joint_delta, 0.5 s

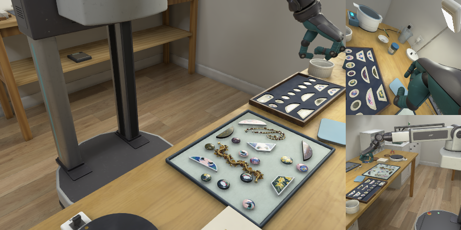R joints -18 84 114 15 -49 -25, 694 257 931, 0 0 -100, 81 59 0, 13, tips 17 25 104, 17 70 105, 6 36 87, -9 31 78, -18 32 70. Torso joints 697. Base. Camera 989 -553 1234, -63 57 -53, 67 74 0

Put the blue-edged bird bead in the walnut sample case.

R624512498604431302501t500500501i500501500m500500500r500500499l500500500 B500500500
